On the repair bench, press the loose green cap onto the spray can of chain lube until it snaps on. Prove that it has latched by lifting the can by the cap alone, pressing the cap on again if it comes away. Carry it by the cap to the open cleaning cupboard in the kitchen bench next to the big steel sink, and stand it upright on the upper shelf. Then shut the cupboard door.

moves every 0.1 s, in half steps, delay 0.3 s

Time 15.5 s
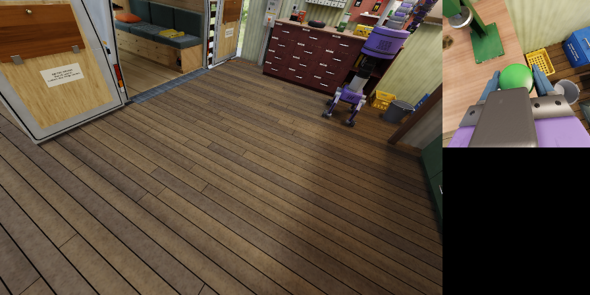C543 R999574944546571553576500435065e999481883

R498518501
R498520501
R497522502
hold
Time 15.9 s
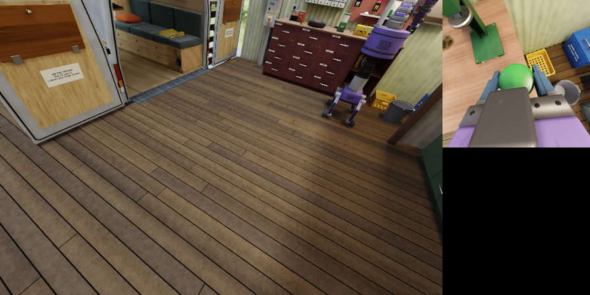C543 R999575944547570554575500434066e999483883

hold
R498526501
R498530501
R498534501
R500536503
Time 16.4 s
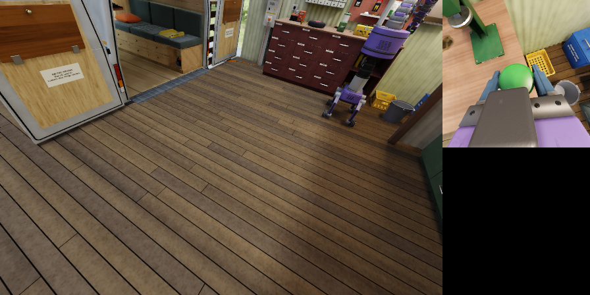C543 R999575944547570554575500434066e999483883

R500536503
hold
hold
R498488501
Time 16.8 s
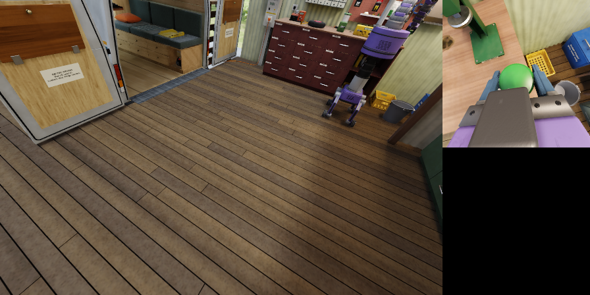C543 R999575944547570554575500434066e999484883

R497446500
R499430498
R496448495
R496474498
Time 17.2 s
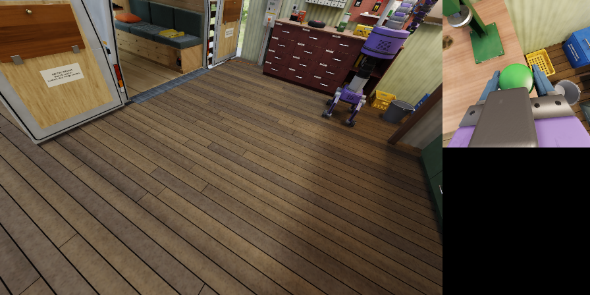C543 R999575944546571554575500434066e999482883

hold
hold
hold
hold
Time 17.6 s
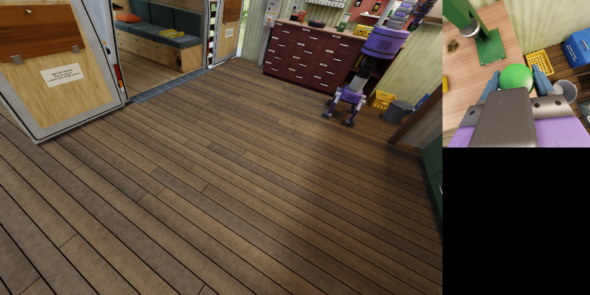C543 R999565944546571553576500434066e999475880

R496488498e501492504
R496474498e501478504
R496458498e501466502
R496448498e499458498
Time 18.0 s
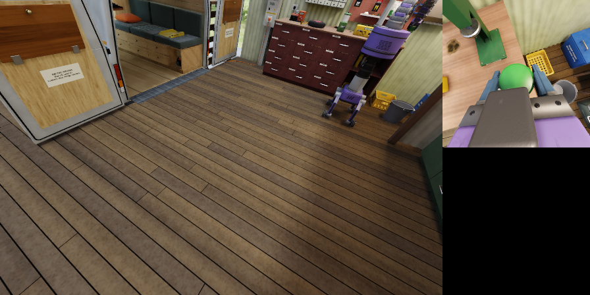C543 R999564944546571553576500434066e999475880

R496444498e497456500
R497456500e501464502
R497458500e501466502
R497460500e501466502
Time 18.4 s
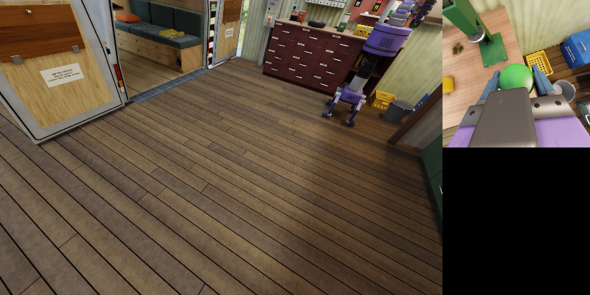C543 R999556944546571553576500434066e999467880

R496458498e501466502
R496462498e501468502
R496464498e501470502
R497464500e501470502
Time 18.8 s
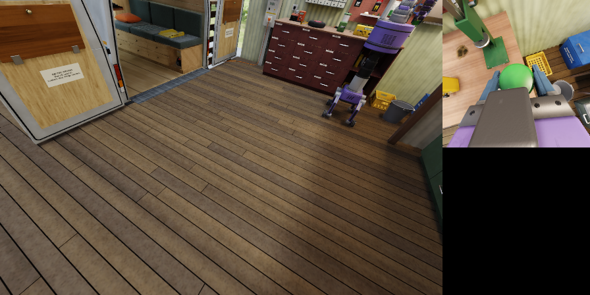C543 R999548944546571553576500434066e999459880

R497460500e501468502
R494462499e501468502
R494472499e505476503
Re507490505
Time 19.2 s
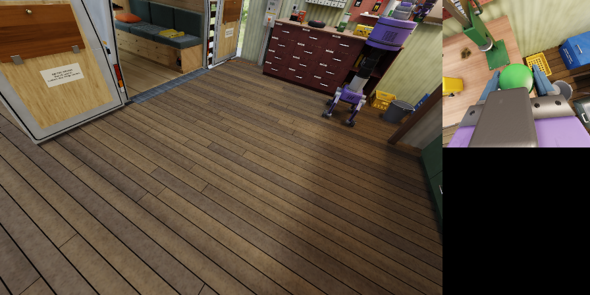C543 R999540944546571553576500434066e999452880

hold
hold
hold
hold
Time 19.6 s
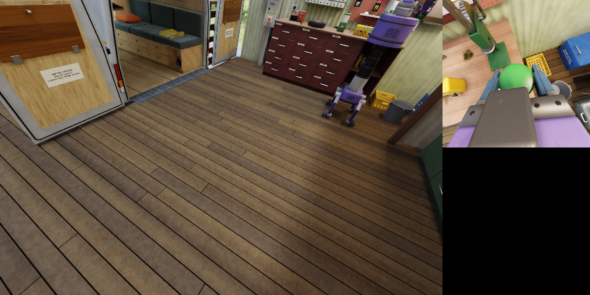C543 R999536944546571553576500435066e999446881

hold
R491496502500500500505
R485500504500498500500
R475504507500494500500
R464508513500490500500
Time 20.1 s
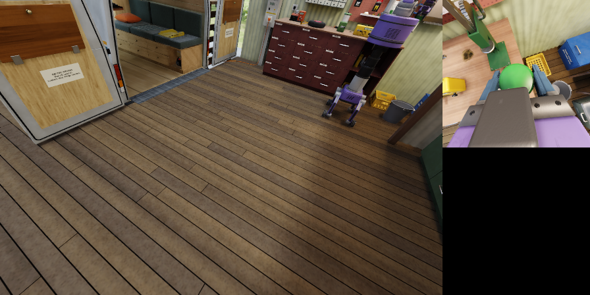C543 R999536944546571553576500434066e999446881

R454512519500488500500
R445516523502486499500
R433520528502486499500
R421524529500484500500
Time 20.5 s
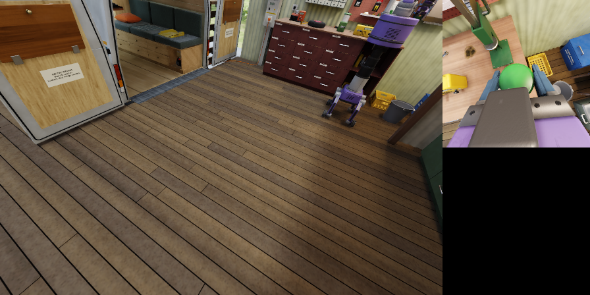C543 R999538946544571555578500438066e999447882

R412526531498484501500
R409524534500484500500
R405526532500484500500
R410524531500484500500e472516542
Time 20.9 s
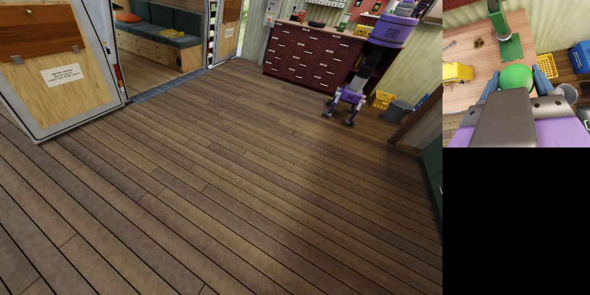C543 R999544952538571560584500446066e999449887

R410524528500486500500e469518542
R410524525500488500500
R412526524500490500500
R417524525500494500500
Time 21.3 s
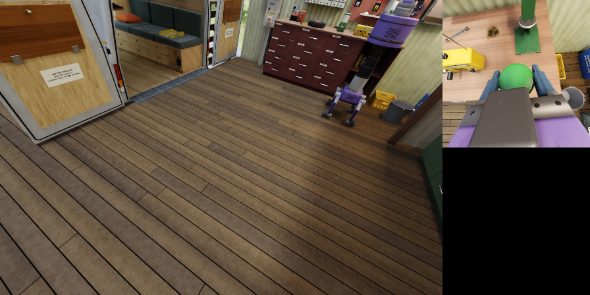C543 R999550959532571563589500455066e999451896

R416526520498496501500
R416524520
R420522518500500500500
R422518518500502500500
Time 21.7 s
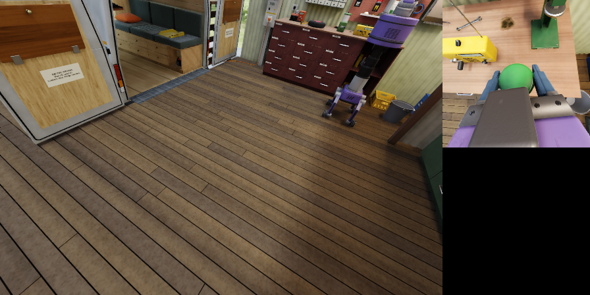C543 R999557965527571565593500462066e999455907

R423516515500504500500
R424512514500506500500
R426508513500506500500
R427504514500506500500
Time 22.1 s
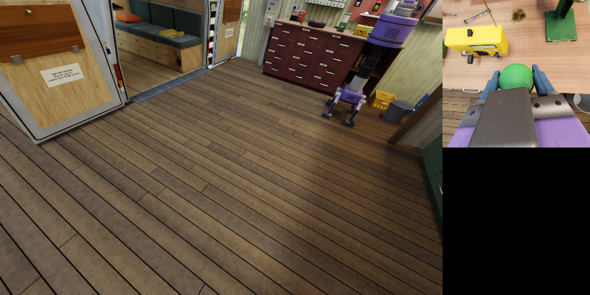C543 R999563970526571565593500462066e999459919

R429500513500508500500
R429498513500510500500
R430496512500512500500
R433494512502512499500
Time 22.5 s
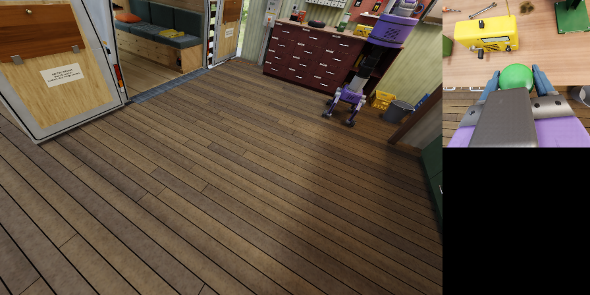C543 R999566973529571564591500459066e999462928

R432494511503510500500
R432496511501510502500
R432496511500512500500
R431496509500512500500
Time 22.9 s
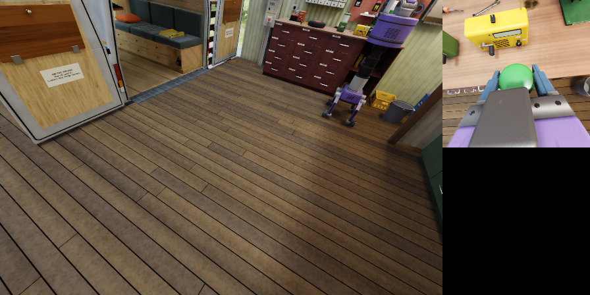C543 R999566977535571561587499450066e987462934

R429496507500512500500
R432496508500512500500
R432496511500512500500
R432494511502510499500
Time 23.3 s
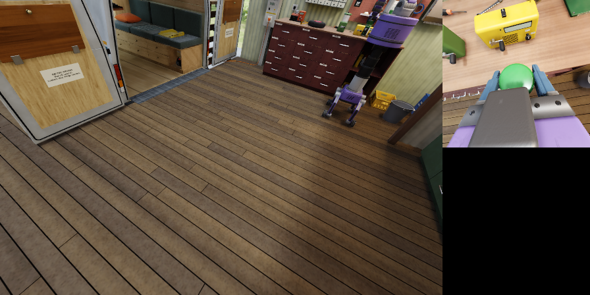C543 R993566980540571558582500443066e968462937

R431492509502510499500
R429494507501512502500
R429496507501512502500
R431494509500510500500
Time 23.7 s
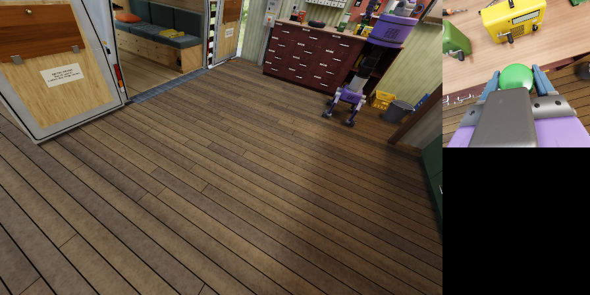C543 R978566983546571554577499436066e949463938

R434496507500510500500
R438496503500508500500
R446496502500506500500
R453496502501506502500
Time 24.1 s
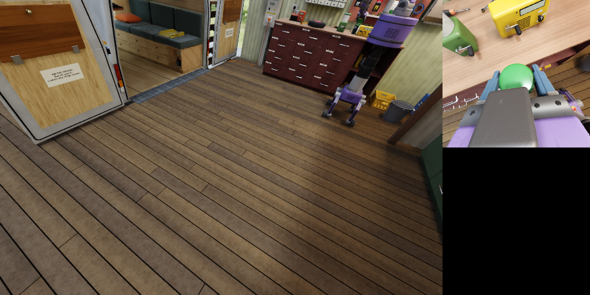C543 R962566985550571550571500429066e935464938

R462494504503506500500
R473494501502504499500
R483494498
R490494497
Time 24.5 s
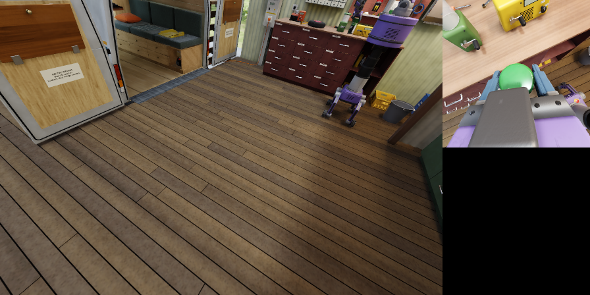C543 R949566987553571546566500425066e926466937

R496496498500502500500
hold
hold
hold
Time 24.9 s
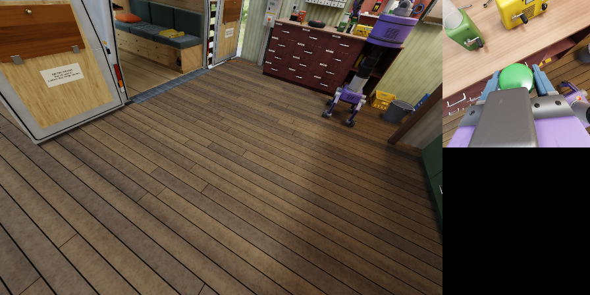C543 R945566987554571546565500424066e922467936

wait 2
R501496494
R502496493
R503496495
hold
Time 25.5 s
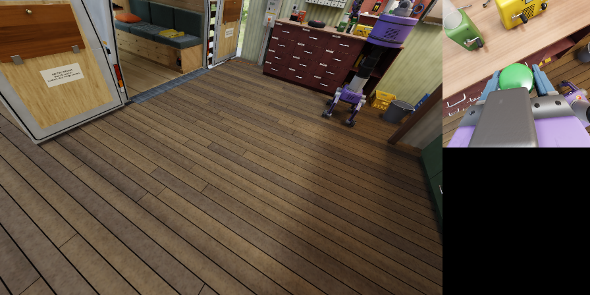C543 R945566988555571545564499423066e922467937

hold
hold
E504496
E523477
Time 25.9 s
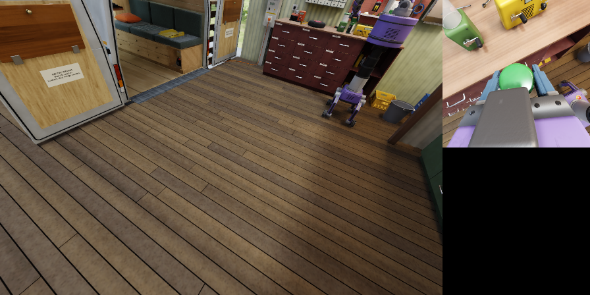C543 R945566987555571545564499423066e922467937

E549451
E568432
E566434
E545455
hold
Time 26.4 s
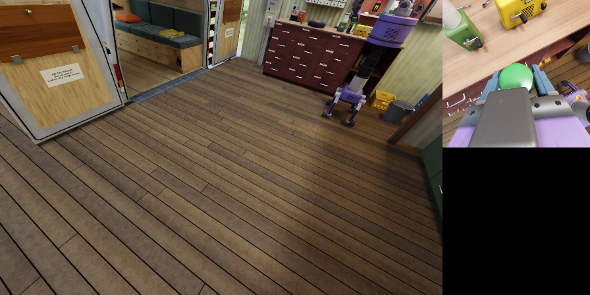C543 R945566987555571545564499423066e922467937

hold
hold
R500494496
hold
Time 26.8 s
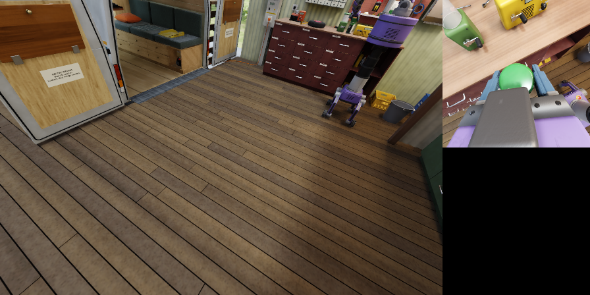C543 R945566987555571545564499423066e922467937

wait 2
B500500502
B500500506
B500500511
B500500515
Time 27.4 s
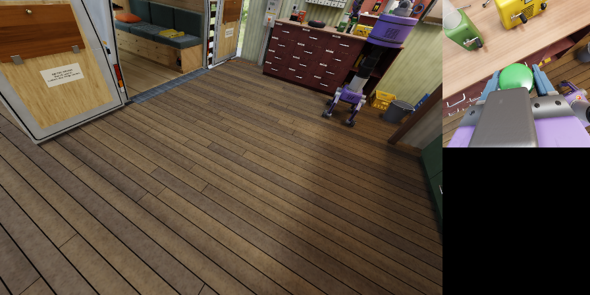C543 R945566987555571545564499423066e922467937

B500500519
B500500523
B500500527
B500500531
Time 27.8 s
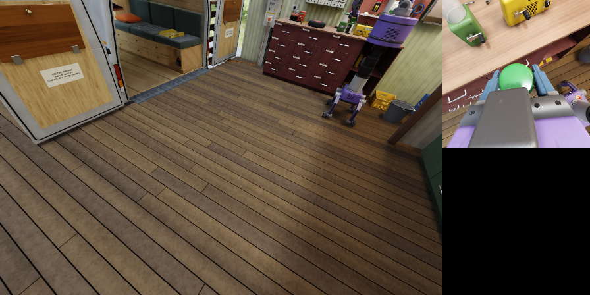C543 R940566986553571547567499425066e919467935

B500500535
B500500539
B500500543
B500500546
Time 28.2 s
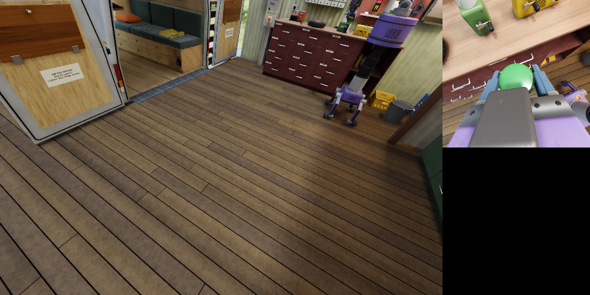C543 R927566983549571551573499431066e912467931

B500500550
B500500554
B500500556
B500500559
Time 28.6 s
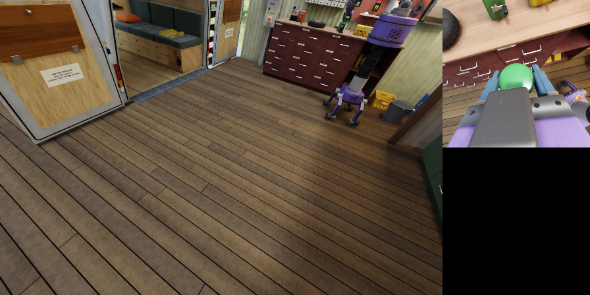C543 R908566976542571557581499442066e900467923

B500500563
B500500566
B500500568
B500500571
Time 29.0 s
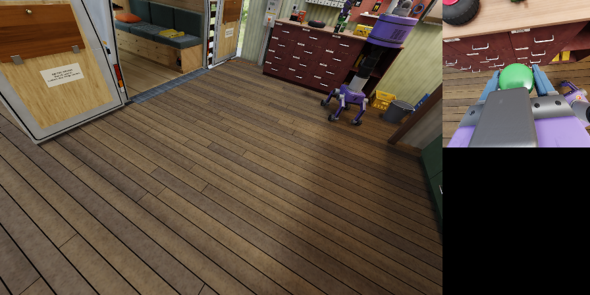C543 R885566964531571564590499457066e887467910

B500500574
B500500576
B500500577
B500500579
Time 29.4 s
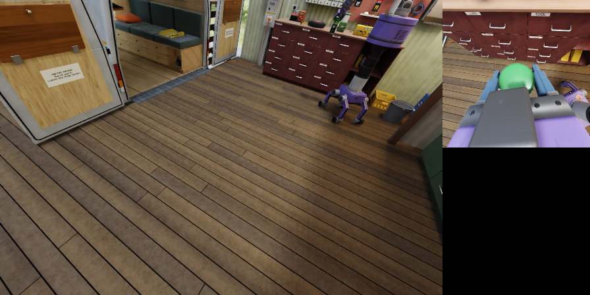C543 R861566944517571569597499477066e875467892

B500500581
B500500582
B500500584
B500500585
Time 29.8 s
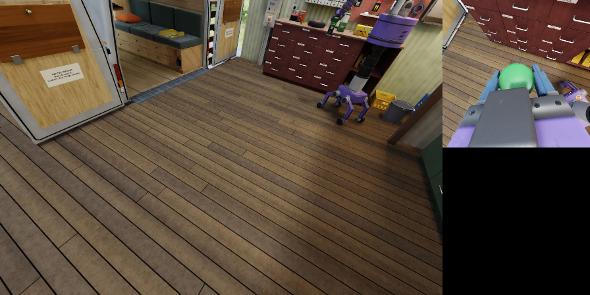C543 R840566915500571571600499500066e865467868

B500500586
B500500587
B500500587
B500500587
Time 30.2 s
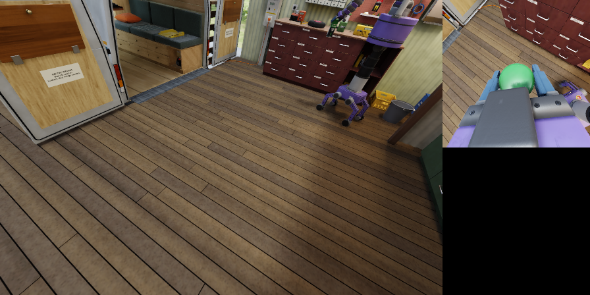C543 R825566880482571569597499526066e861467841

B500500588
B500500587
B500500587
B500500586
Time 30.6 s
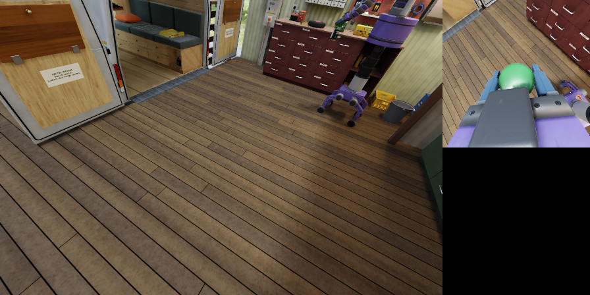C543 R819566841465571561586499550066e864467813

B500500586
B500500585
B500500584
B500500582
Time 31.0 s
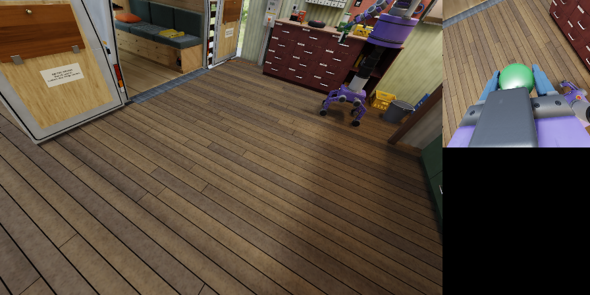C543 R824566802450571550570499571066e875467787

B500500581
B500500580
B500500577
B500500575
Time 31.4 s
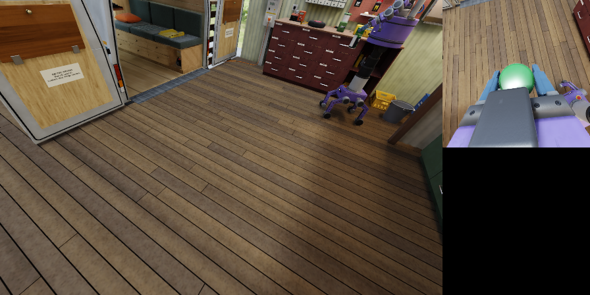C543 R838566767439571536550499586066e891467765

B500500573
B500500570
B500500567
B500500565
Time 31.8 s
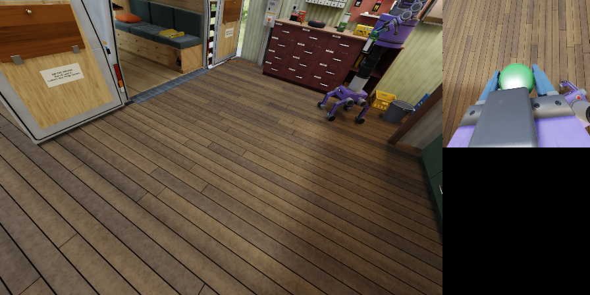C543 R859566738432571521529499596066e911467749

B500500562
B500500560
B500500556
B500500553
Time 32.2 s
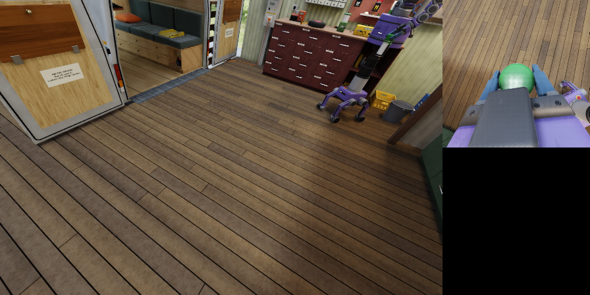C543 R878566720430571508511499599066e931467739

B500500549
B500500545
B500500542
B500500538
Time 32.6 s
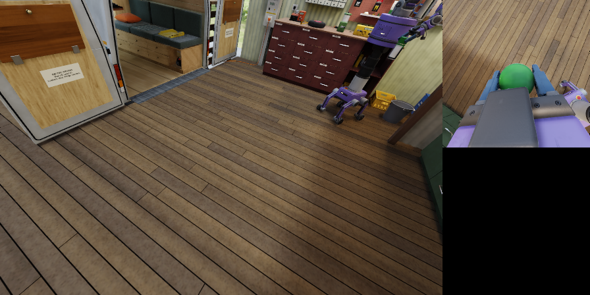C543 R903566705429571495492499600066e949467734

B500500534
B500500530
B500500526
B500500522
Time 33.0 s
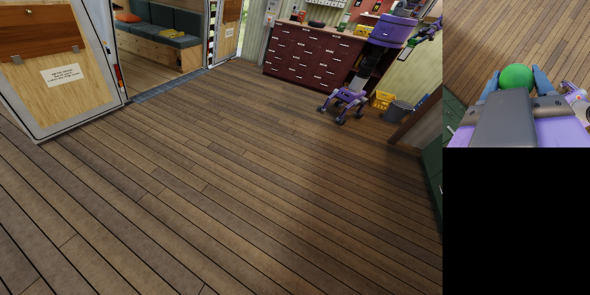C543 R920566698431571486480499598066e963467732

B500500518
B500500514
B500500510
B500500506
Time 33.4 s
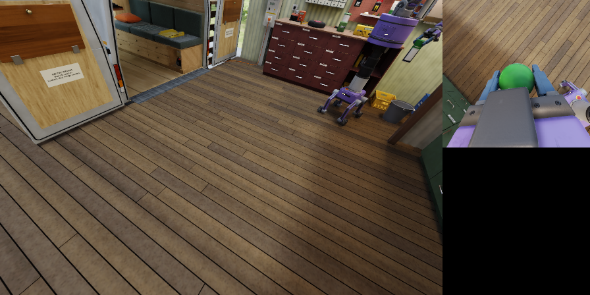C543 R931566695432571481472499596066e972467732

hold
hold
hold
B502500501
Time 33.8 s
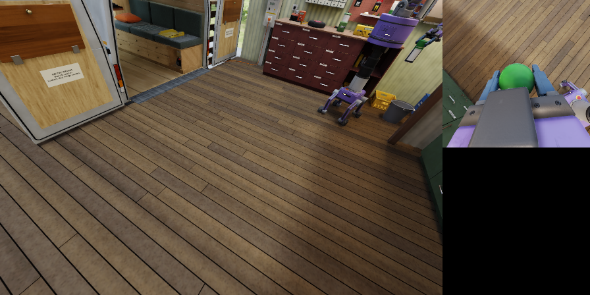C543 R935566694432571479470499595066e975467732

B506500502
B512499503
B517499505
B522499507
B527498508
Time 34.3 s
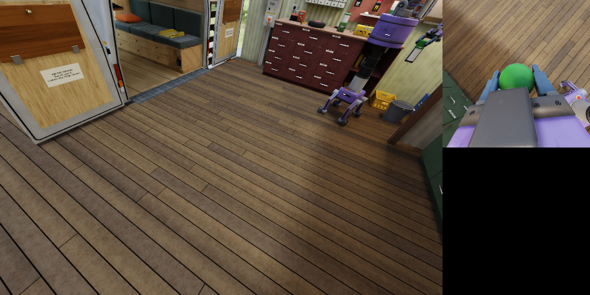C543 R934566693432571479470499595066e975467731

B532498509
B537498511
B542498513
B546498514
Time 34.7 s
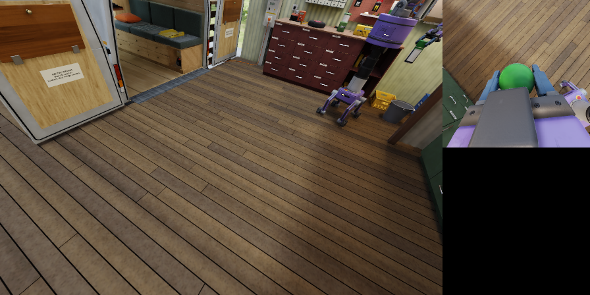C543 R929566688433571478468499595066e969467727

B550498514
B554497515
B557497517
B561497518
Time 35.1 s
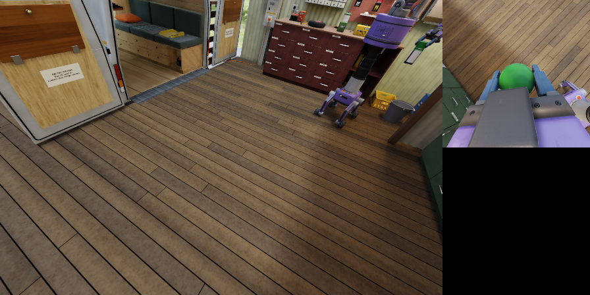C543 R920566677434571475464499593066e958467717

B564497519
B566497520
B568497520
B571497521
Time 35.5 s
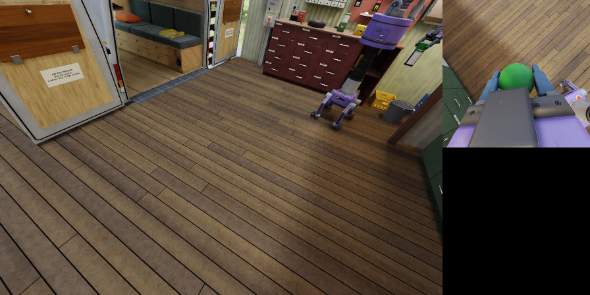C543 R908566661435571472460499592066e944467703

B572497521
B573497521
B574497522
B575497522
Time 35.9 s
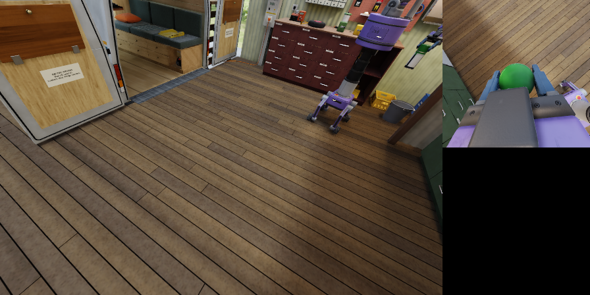C543 R894566640437571468454499589066e928467685

B574496522
B574496522
B574497522
B573497521
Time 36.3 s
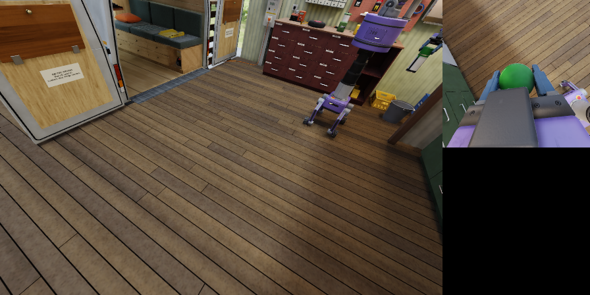C543 R881566618439571464448499586066e912467664

B571497521
B569497520
B567497520
B564497519
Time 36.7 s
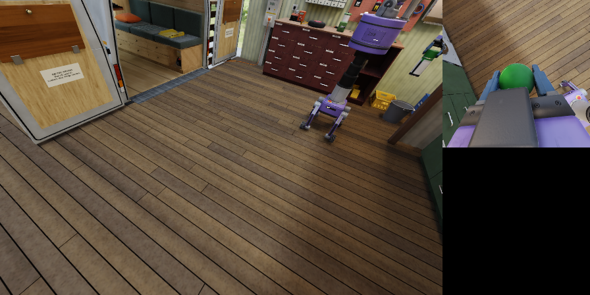C543 R869566594442571460443499582066e897467643

B562497518
B559497518
B555498517
B551498515
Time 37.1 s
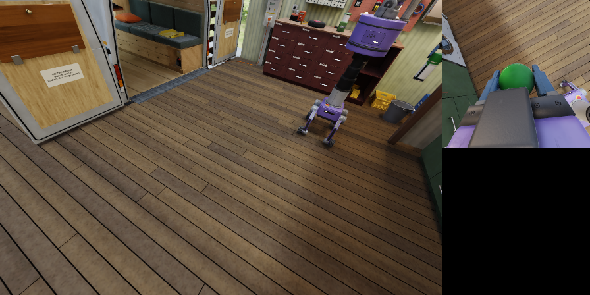C543 R860566572444571456438499578066e885467622

B548498514
B543497512
B538498511
B534498510
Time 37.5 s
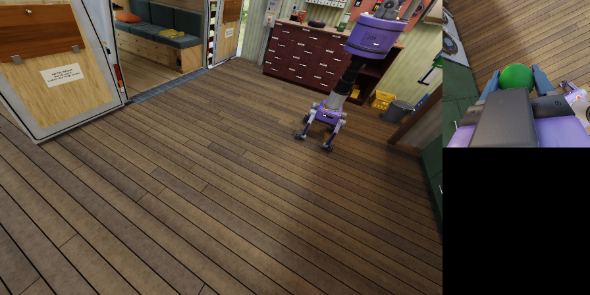C543 R853566553446571454434499575066e876467605

B529498509
B524498507
B519499506
B514500504
